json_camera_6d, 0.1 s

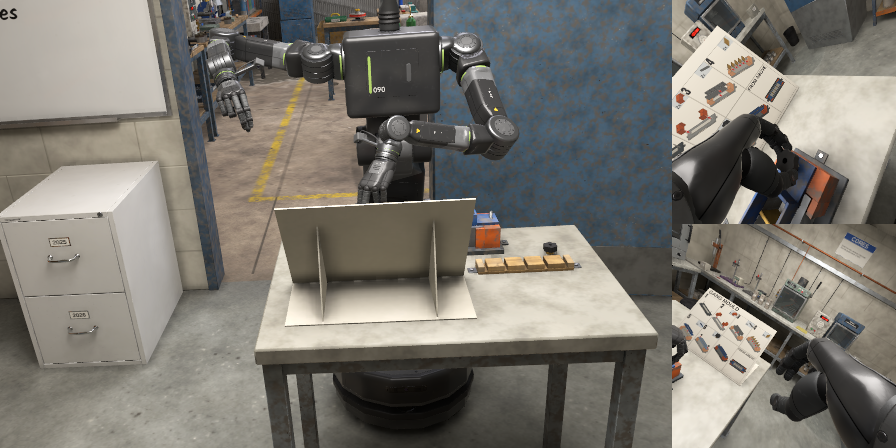R -233 -260 1677, 31 95 0, 10 -3 -99, 27, tips 14 26 125, 23 68 126, 6 67 125, -10 40 66, -21 39 59. L 95 -32 1684, 6 92 40, 56 -36 75, 24, tips 16 -27 124, 23 -66 125, 7 -66 125, -10 -43 56, -22 -42 51. Base. Camera 765, -7 -91 -40
{"right": {"position": [-0.233, -0.260, 1.677], "rotation": [0.945, -0.310, 0.107, 0.103, -0.031, -0.994], "gripper": 0.027, "thumb": [0.014, 0.026, 0.125], "index": [0.023, 0.068, 0.126], "middle": [0.006, 0.067, 0.125], "ring": [-0.010, 0.040, 0.066], "little": [-0.021, 0.039, 0.059]}, "left": {"position": [0.095, -0.032, 1.684], "rotation": [-0.826, -0.176, 0.536, 0.561, -0.361, 0.745], "gripper": 0.024, "thumb": [0.016, -0.027, 0.124], "index": [0.023, -0.066, 0.125], "middle": [0.007, -0.066, 0.125], "ring": [-0.010, -0.043, 0.056], "little": [-0.022, -0.042, 0.051]}, "base": [0.000, 0.000, 0.000]}

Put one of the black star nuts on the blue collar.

{"right": {"position": [-0.233, -0.261, 1.677], "rotation": [0.945, -0.310, 0.107, 0.103, -0.032, -0.994], "gripper": 0.027, "thumb": [0.015, 0.026, 0.125], "index": [0.023, 0.068, 0.125], "middle": [0.005, 0.067, 0.126], "ring": [-0.010, 0.040, 0.065], "little": [-0.021, 0.039, 0.059]}, "left": {"position": [0.095, -0.029, 1.686], "rotation": [-0.825, -0.172, 0.538, 0.560, -0.368, 0.742], "gripper": 0.010, "thumb": [0.017, -0.047, 0.118], "index": [0.022, -0.055, 0.122], "middle": [0.007, -0.058, 0.122], "ring": [-0.010, -0.044, 0.056], "little": [-0.021, -0.041, 0.051]}, "base": [0.000, 0.000, 0.000]}
